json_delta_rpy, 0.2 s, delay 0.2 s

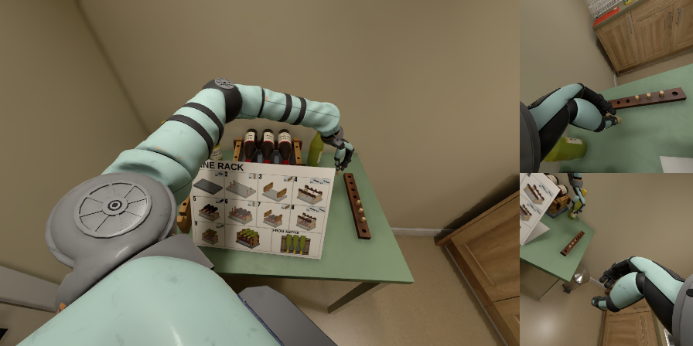R 344 -257 352, 0 0 -100, 92 38 0, 26, tips 12 20 105, 20 59 105, 6 59 105. L 583 162 176, -21 -15 -97, -90 42 13, 2, tips 14 -33 104, 20 -46 105, 5 -50 106. Base. Head 42 46. Camera 66 53 640, 50 46 -73, 67 -75 -2

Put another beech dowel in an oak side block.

{"right": {"position": {"x": -0.2, "y": 0.4, "z": 0.1}, "grip": 0.33}, "left": {"position": {"x": -6.9, "y": 45.2, "z": -4.3}, "rotation": {"roll": 1.1, "pitch": -3.2, "yaw": -3.6}, "grip": 0.00}}
